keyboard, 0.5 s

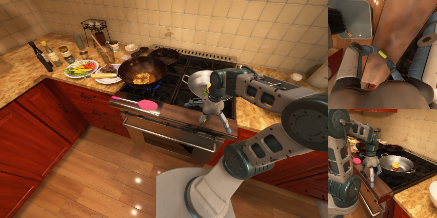R 219 560 389, 0 100 0, 67 0 74, 43, tips 0 -31 158, 125 0 138, 0 31 158, -124 0 138. Base. Camera 1530, 0 78 63, 100 0 0

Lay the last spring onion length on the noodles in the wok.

> f8
